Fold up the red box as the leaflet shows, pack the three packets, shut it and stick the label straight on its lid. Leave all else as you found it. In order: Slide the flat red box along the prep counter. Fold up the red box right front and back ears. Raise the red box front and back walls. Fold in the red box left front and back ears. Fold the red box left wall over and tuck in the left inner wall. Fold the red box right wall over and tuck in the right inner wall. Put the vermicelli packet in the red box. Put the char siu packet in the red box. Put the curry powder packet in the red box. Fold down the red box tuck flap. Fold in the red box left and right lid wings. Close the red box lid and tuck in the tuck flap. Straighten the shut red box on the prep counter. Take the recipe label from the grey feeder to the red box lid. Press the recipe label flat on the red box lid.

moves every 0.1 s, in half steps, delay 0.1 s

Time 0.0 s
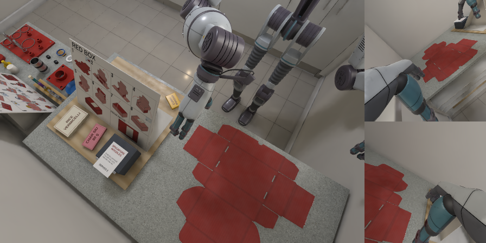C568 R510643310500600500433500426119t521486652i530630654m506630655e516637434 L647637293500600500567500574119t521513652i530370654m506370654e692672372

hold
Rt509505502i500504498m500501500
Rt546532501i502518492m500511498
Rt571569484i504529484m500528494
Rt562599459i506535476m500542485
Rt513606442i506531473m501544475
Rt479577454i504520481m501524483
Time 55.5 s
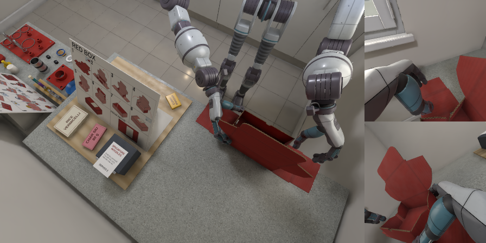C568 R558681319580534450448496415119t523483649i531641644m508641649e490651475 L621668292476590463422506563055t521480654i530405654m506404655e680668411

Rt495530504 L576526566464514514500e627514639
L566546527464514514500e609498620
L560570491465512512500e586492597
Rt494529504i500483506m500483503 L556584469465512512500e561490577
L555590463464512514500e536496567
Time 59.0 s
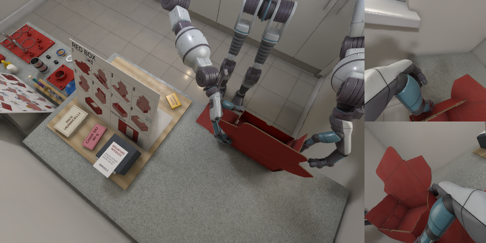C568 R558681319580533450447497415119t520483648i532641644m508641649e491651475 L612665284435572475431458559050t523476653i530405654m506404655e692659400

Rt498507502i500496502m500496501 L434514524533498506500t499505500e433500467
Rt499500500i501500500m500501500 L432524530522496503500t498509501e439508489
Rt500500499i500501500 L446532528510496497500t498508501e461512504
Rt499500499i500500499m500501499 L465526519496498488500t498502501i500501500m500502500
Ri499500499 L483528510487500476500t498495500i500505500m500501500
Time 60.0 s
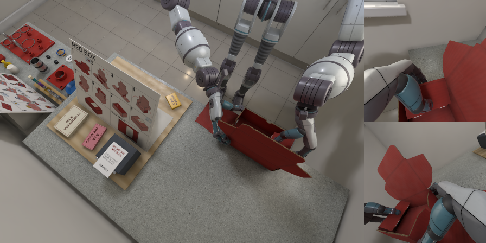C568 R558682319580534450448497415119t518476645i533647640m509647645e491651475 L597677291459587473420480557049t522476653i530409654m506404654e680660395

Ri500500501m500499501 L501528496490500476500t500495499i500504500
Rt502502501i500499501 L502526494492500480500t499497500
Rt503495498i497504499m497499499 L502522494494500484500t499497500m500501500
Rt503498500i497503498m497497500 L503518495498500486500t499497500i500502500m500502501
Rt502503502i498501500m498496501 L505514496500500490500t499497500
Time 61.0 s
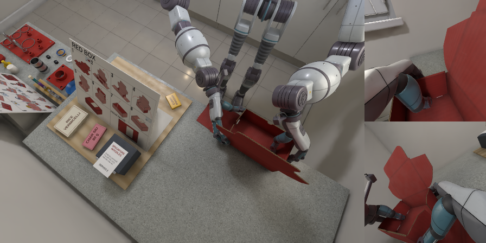C568 R558682319580534450448497415119t520476645i530649639m506644646e490651475 L599684288479593469418500558033t522468653i530418653m506411654e678658391

L502502501t500494499i500503500m500502500
R500500500t498507502i500498501 L500500500t500493499i500504500m500502500
R500498500t498505502 L499498502499500502500t500492498i500505499m500503499
R500498500t498504501i500500501 L498498503498500503500t500492498i500506499m500503499
Rt499503501m501496501 L499500502499500502500t500492498i500507498m500503499
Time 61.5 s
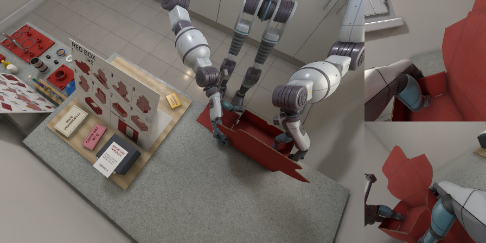C568 R558681319580534450448497415119t518478646i530648640m506643646e490651475 L599684289478592468418500558024t522462652i530420654m506415653e678658391

Rt500502501m501497501 L501500498501500498500i500508498m500503500
Rt500501501i500501499m501498501 L503498495t500494499i500508498m500503500
R502502501t500499500i500502499 L505498496t501493499i500508498
Rm500499501 L507498497t501492498i500508498m500503499
Rt501499499i500501499 L504496498t501492498i500508498m500503499
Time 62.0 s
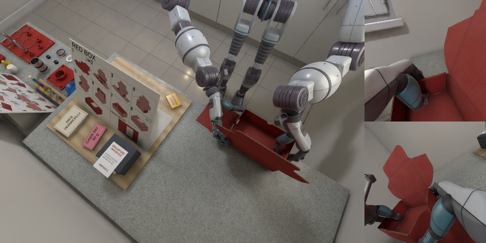C568 R558681319580534450448497415119t519475645i530651639m507644646e491651475 L600683288478593469418500557014t522456651i530426653m506419653e678657391

Rm500499500 L503494500t501492498m500503499
Rt501500500i501501499 L500494500i499507498m500502500
Rt500502501i501500500m500498500 L500494500m500502500
Rt500506503i501497502m500497501 L500494500t501494498i500507498m500502500
Rt499510504i500495503m500496501 L500492500
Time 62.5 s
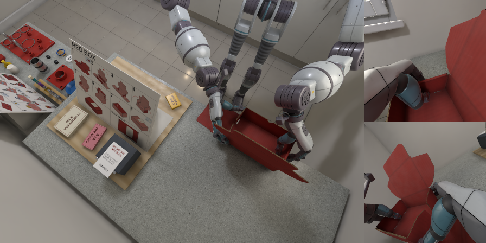C568 R558681319580534450448497415119t520473644i530651638m506644646e491651475 L601681288478592469418500557008t522454651i529428652m506423652e678657390

Rt499513505i500494504m500495502 L500494500t501493498i500507498m500502500
Rt499513505i500494503m500494502
Lt501491498i499509497
Rt500508503i500497501 L499500502t502488496i500512496m500502499
Rt500506502i500499500 Lt502485495i500514495m500503499
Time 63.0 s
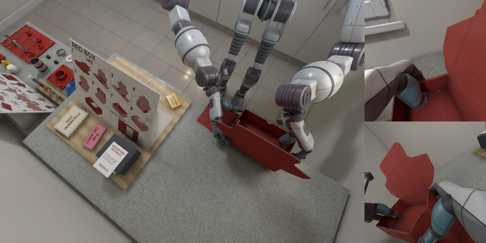C568 R558681320580534450448497415119t519479646i530646640m506643647e490651475 L601681288479593469418500557006t522453651i530428653m506425652e678657390

Rt500503501i500501499m500497500 Lt502484494i500515495m500504499
Rt499500500i500503499m500498500 L500504500t502482493i499517494m500505499
Rt499499500m501499500 L500512500t502480493i499518494
Rt500498499i501503499 L500518500t503479492i499518493m500505498
Rt501498499m500499500 L499520502t503477491i499520492m500506498
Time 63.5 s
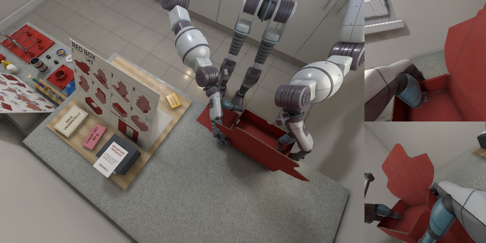C568 R558682319580534450448497415119t519476645i530650639m507644646e491651475 L601683288479593469418500557004t522453651i530429654m506427652e678657391

Ri500501499 L499516502t503476490i499521491
Rt501499500 L500514500
Rt500501501i499500500 L500514500t502486495i500512495m500504498
Rt500504502i499498501m500498501 L500512500503500500500t500499500i500501500m500500499
Rt499507503i499497502m501497502 L500508500t500501500i500499500m500499500
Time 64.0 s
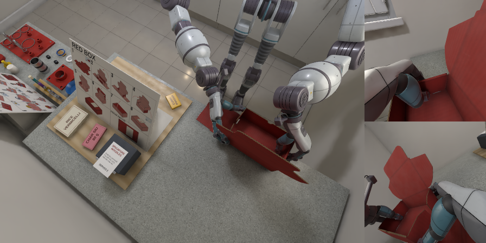C568 R558682320580534450448497415119t519474645i530651638m506644646e491651475 L601684288478592469418500557005t522453651i529429654m506427652e678658391

Rm501496501 L501500498m500499500e505496493
Rt499510503i500496502m501495501 L500488497500500500500t500501500i500499500
Rm500495501 L500480497m500499500
L500476500t500504500i500496500m500495500
Rt499506502 L502470501t500511500i500490500m500489501
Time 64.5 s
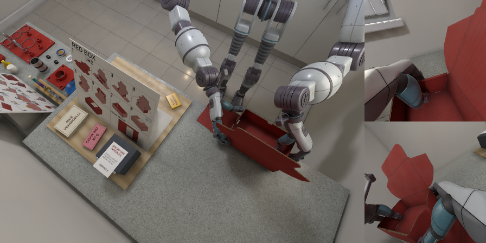C568 R558681319580534450448497415119t519478645i530648640m507644646e491651475 L601682288478593469418500557012t522457652i529425654m506424653e678657390

Rt499505502i501499501 L500458500500500497500t499514501i501487500m500487502
Rt499503501 L498442499501500491500t499513500i501492500m500493501
Rt499502501i500501500m500497501 L496430499503498485500t500509500i500498500m500499500e480472459
Rt499501500i500501499m500498500 L491430499505498479500m500502500e471466450
Rt499500500i500502499 L483448500504498473500t500501500e461468451
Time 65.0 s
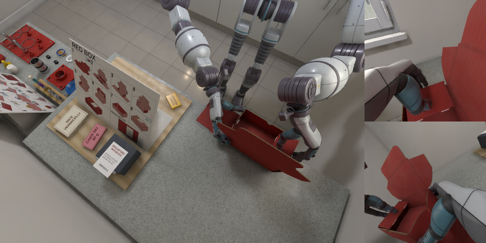C568 R558681319580534450448497415119t518477645i530649639m507644646e491651475 L600666288487595470418507557040t521475653i530415654m506414654e674652382

Rt501499500m500499500 L470478501506498470500t500492500i500503500e444476461
Ri500501499m500498501 L461500500506496467500t501479497i500510498m500504499e414500491
L460508501506496467500t503470492i500516495m500507497e384524529
Rt500504501i500499500 L465514505505498472500t500504501i500496501m500499501e394530540
Rt499507502i501498501m501497501 L481508506t499513504m500497502e441516525
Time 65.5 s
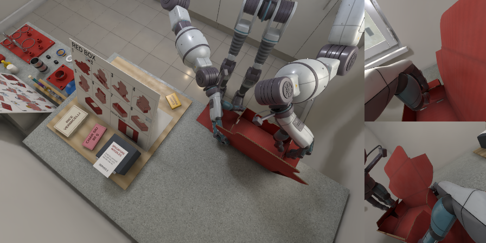C568 R558682319580534450448497415119t519473644i530651638m506645646e491651475 L593665288514596476421526556010t523453649i530426652m506419653e652653382

Rt499509503i501497502m501496501 L496504502499500494500m500495502
Rt500511505i500495503m501494502
Rt500513506i500494504m500493502 L503504500500500500500t500502500m500499500
Lm500501500
Rt500509503i500497501m500494501
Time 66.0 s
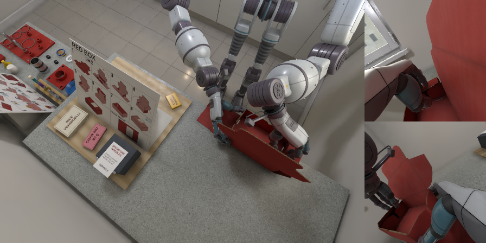C568 R558681319580534450448497415119t519479647i530647641m507643647e491651475 L592665288516596475422528556034t521469653i530415655m506414655e650653383

Rt500506502i500499500 L497498500
Rt500502500i500501499m500497500 L497498500
Rt499499500i500503499m500498501
Rt499498499i500504498m500499500
Rt499498499 L500502500
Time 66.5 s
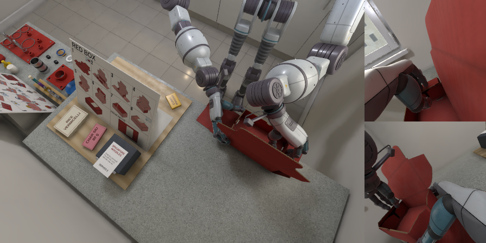C568 R558681319580534450448497415119t519477646i530649639m507644646e491651475 L592665289516596475422528556034t521469653i530415655m506415655e650653383

Rt500499499i500502499
Rm500498501
hold
Rt500503502i501499501m500497501
Rt500506503i501498501
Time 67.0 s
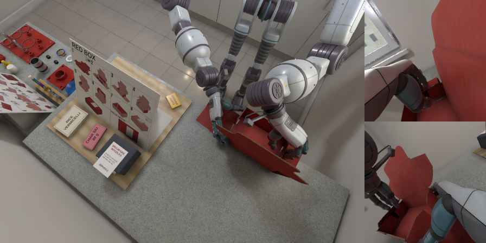C568 R558681319580534450448497415119t519473644i530652638m507645646e491651475 L592665289516596475422528556034t521469653i530415655m506415655e650653383

Rt500507503i501497501m500496501
Rt500517506i500492504m500493502 L506498499501500506500t500503500i500497500m500496500
Rt500529508i500485506m500488503 L515496496501500516500t500507500i500493500m500492500
Rt501535508i499482507m500485503 L525492493502502526500t500509500i500491500m500490500
Rt500529506m501485503 L531490490500502534500t500507500
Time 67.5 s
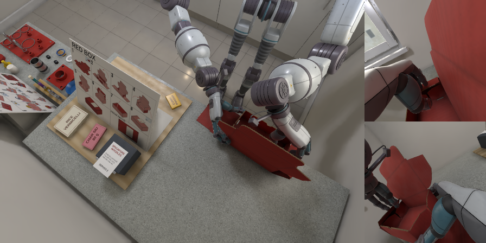C568 R558681319580534450448497415119t519484648i530643642m506643646e490651475 L594664288506597476420519556047t521475653i530408655m506407655e653655385

Rm501484503 L537490489500502539500m500497500
Rt500526505 L537490489501502540500
L537492489501502540500
Rt499527504i500487505m500483503 L535494488501502540500e534518529
L538500485502500538500
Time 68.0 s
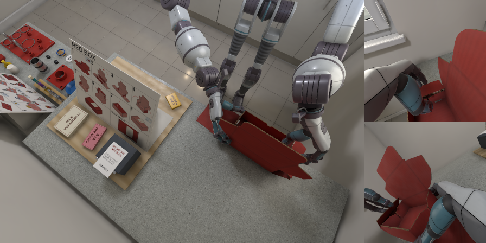C568 R558681319580534450448497415119t519484648i530643642m507643647e491651475 L602662285471593478419489558054t521479653i530405655m506404655e661661393

L537506482502498538500
Rt499526505 L533520481505496538500
L529530484505494538500
Rt499524504i499489504m501484503 L521538488506496529500
L509544494506498519500
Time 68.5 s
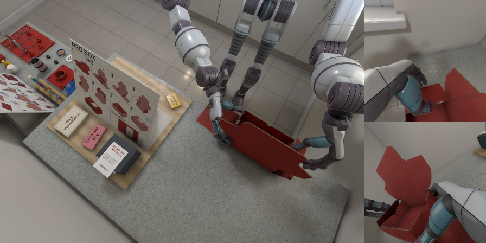C568 R558681319580534450448497415119t519484648i531643642m507642647e491651475 L609667281443580480426461554054t521479653i530405655m506404655e663665401

Rt499523504i500491504m501485503 L498536499506500509500
Rt499522504 Lm500503500
Rm501486503 L490510503502500501500m499507499
Rt499521504i500492503 Lm499509499
Lt500501500i500498500
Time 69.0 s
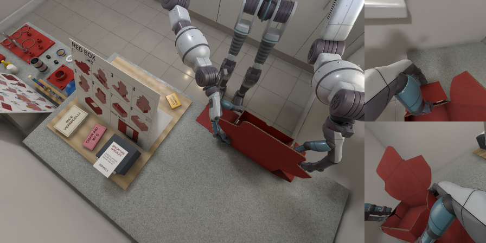C568 R558681320580534450448497415119t519484648i531643642m507642647e491651476 L610671280441578481427457553057t521479653i530405655m506399655e663666402

Rt499520505i499493503 L490506503t500505500i500495500m499505499
Rt499519504 L492510501t500508500i500492500m499501499
Rt499520504 L490512500503502502500t500511500i500490500m498497500
L493512500t500511500i500489500m498493500
L493508500503502502500t500511500i500490500m498492500
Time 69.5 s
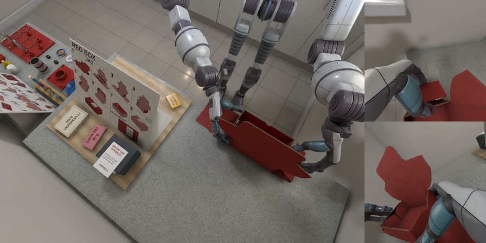C568 R558681320580534450448497415119t518483648i530643642m507642647e491651476 L609672280440578482428457554077t521490653i530393655m505392654e663666402

L494508498m499494500
Rt499519505 Lm500496500
L498502499503500500500
Lm501500500
Rt499519504i500494503m501486504 Lm501501500
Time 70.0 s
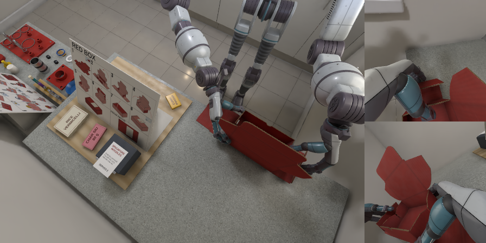C568 R558681319580534450448497415119t519483648i530643643m507642647e491651476 L609673280440578484428456553092t521498653i530387655m505384654e663665401

Rt499518503i500495502 Lm501502500
hold
Rt499515504i500496502m501487503
Rt499514504 L503500500500498507500m501503501
Ri500497502 L510498500501496516500e506506509
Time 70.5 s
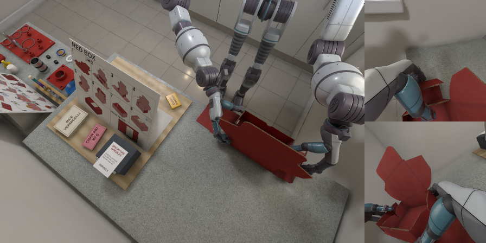C568 R558681319580534450447497415119t519483648i531643643m507642648e491652476 L609673280439578484428455553091t521498653i530387655m506385654e662665402

L516496502503494524500e523506509
Rt498514503 L522492501504490532500m500503500e536504511
Rt498512503i499498501 L529492501504488537500e526508523
Rm500488503 L535498503502486536500m499503500e506516536
Rt499511503 L537508509500484532500m499501500e512520545
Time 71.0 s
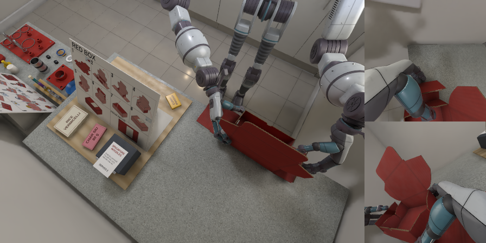C568 R558681319580534450448497415119t518482648i530644643m507642648e491651475 L614671280422559479439435546090t521498653i530387655m506388655e668668407

Rt499511503i500499500 L537516514498482528500m499499500e533518550
Rt499510503m500489503 L532518513497486522500e535514547
Ri500500499 L521522515498490513500e520512538
L509518511e504508525
L501510506t500499500
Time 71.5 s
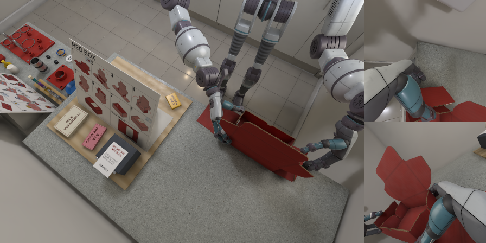C568 R558681320580534450448497415119t519482648i531643642m507641649e491651475 L621675283416545470446426540090t521498653i530387655m505387655e673671417

Ri499496503m500490502
L500502500500500500500
hold
L500506507
Rt498510502 L495526535504498505500e526508533
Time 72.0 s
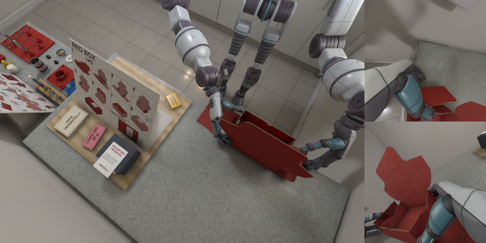C568 R558681319580534450448497415119t519481648i530643644m507641649e491651475 L621675284416545469446427541090t521497653i530387655m506388655e673671418

Rt498508502i500498501 L487540560508498510500e540512555
Rt499507502m501491502 L484530550510498514500m500497500e521510539
Rm500492502 L481506523510500514500
Rt499506502i500499501 L482492505i498494499
Ri500499500 L485478497503502502500i499493499
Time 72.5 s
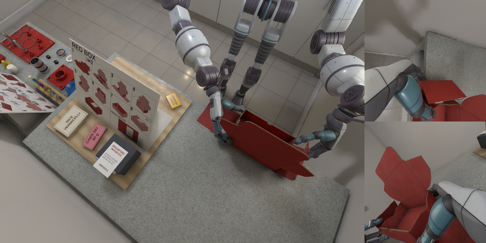C568 R559681320580534450448497415119t518480647i530642644m507640649e491652476 L617678293413539470452420536089t521497653i530389655m506386655e677673425

Rt498506502m500494501 L484470498500502497500
Rt498505502i501501500m500495501 L483464500498500496500i500499500
L480466501498502496500i500501500
L477474498499504494500t500498500i500503500m500502500
Rt499505501i499499500 L477482494501508491500t500495500i500506500m500501500
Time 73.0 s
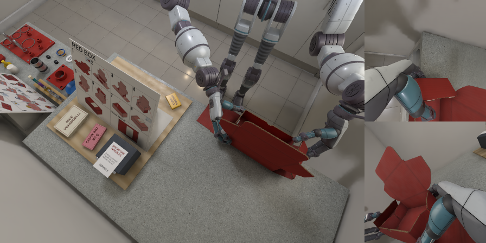C568 R558681320580534450448497415119t518480648i531644644m507641649e490651475 L612671292414542471449422537090t521497653i529386654m506386654e675672421

Rt499504501i499499500m500496501 L476486493502510490500t500492500i500509500m500501500
Rt499502501i499500500 L476488493500512486500t500490500i500510500m500499500
Rt499503501m500495501 L477494494500510483500t500489500i501500500m500499500
Rt499505501i500499500 L475494494499510480500t500490500m500499500
Rm500495501 L475498494498510479500t500499500i500504500m500503500
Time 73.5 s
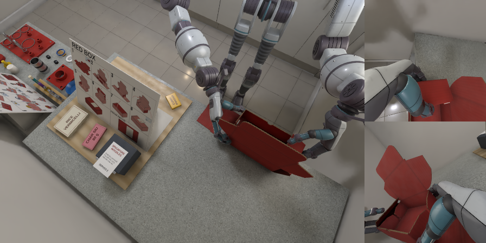C568 R558681319580534450448497415119t518478647i530644643m507641649e491651475 L606669291419554479443429541074t522483653i530391654m506386654e675669411

Rt499505501 L476498493498510479500t501490499i500515500m500507500
Rt499507502i500497501m500494501 L479502495498510479500t502476496i499524498m500512499
Rt499512504i500495503m500493502 L480500493498508482500t502468493i500524497m500512499
Rt499514504i500493503m500492502 L483502493497508483500t501477494
Rt499514504m500492502 L486502492497506483500t501483495i500519496m500515498
